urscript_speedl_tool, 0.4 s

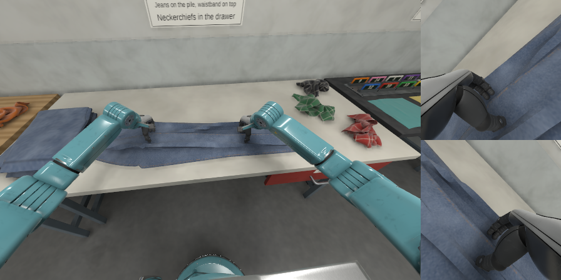R 155 485 467, 0 100 0, -11 0 99, 49, tips 15 15 124, 21 79 125, 4 79 125. L -275 485 471, 0 100 0, 6 0 -100, 50, tips 15 -14 124, 21 -79 125, 4 -79 125. Base. Head -6 48. Camera 1328, 0 74 67, 100 0 0

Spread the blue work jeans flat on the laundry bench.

speedl(in_tool([0.001, -0.007, 0.001, 0.00, 0.00, 0.00]), a=5) # right
rq_move(212) # right
set_thumb([0.006, 0.065, -0.014]) # right
set_index([-0.002, -0.041, -0.006]) # right
set_middle([0.000, -0.022, -0.004]) # right
speedl(in_tool([0.000, 0.007, 0.001, 0.00, 0.00, 0.00]), a=5) # left
rq_move(215) # left
set_thumb([0.005, -0.067, -0.015]) # left
set_index([0.000, 0.043, -0.007]) # left
set_middle([0.001, 0.024, -0.006]) # left
set_base([0.000, 0.000, 0.000])
set_head([0.00, 0.00])
